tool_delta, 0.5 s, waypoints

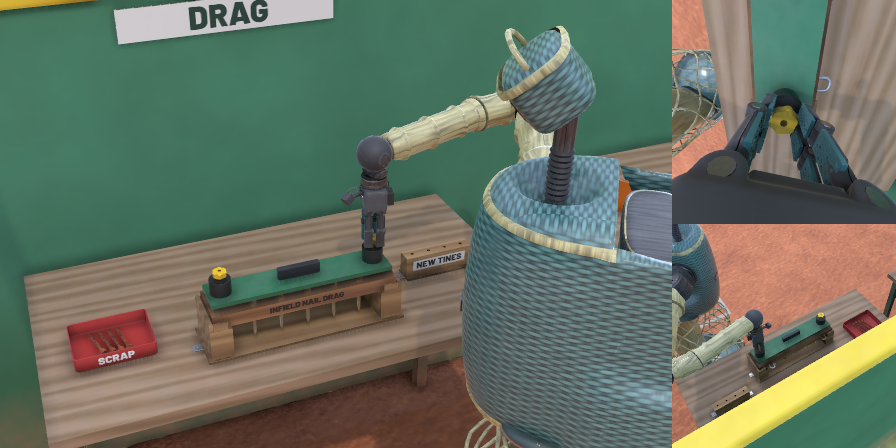R 88 1136 1865, 0 100 0, -13 0 99, 31. Camera 2116, 0 51 86, 100 0 0

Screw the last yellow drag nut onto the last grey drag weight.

R499499500500499613491
